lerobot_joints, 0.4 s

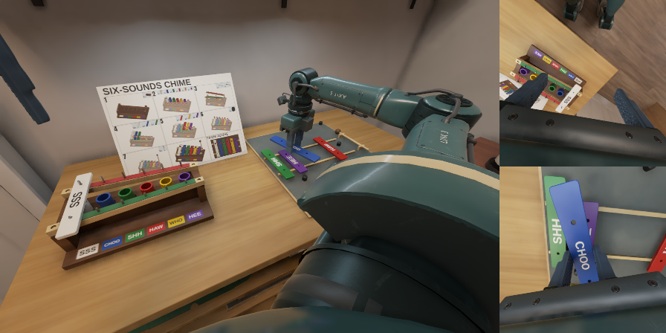R joints 79 94 -76 91 -90 92 2, 347 -578 83, 0 -1 -100, -9 -100 1, 34. L joints 144 11 -102 82 -38 98 -111, 353 -2 369, 0 0 -100, 0 100 0, 110. Torso joints 340. Base. Head -48 38. Camera 87 -64 440, 52 -58 -62, -75 -67 0
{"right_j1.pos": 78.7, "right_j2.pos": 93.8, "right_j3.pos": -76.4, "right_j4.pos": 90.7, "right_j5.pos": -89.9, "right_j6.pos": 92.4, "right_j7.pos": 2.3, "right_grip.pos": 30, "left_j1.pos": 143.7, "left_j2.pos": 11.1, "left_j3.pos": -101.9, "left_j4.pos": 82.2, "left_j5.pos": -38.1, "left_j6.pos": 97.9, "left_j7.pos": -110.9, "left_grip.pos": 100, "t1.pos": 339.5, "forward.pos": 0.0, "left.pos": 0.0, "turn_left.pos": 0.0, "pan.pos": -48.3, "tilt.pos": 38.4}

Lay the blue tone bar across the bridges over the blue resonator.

{"right_j1.pos": 79.6, "right_j2.pos": 89.3, "right_j3.pos": -73.3, "right_j4.pos": 96.8, "right_j5.pos": -90.2, "right_j6.pos": 96.5, "right_j7.pos": -5.0, "right_grip.pos": 22, "left_j1.pos": 143.7, "left_j2.pos": 11.1, "left_j3.pos": -101.9, "left_j4.pos": 82.2, "left_j5.pos": -38.1, "left_j6.pos": 97.8, "left_j7.pos": -110.9, "left_grip.pos": 100, "t1.pos": 339.6, "forward.pos": -0.1, "left.pos": -0.1, "turn_left.pos": 0.0, "pan.pos": -48.2, "tilt.pos": 38.3}
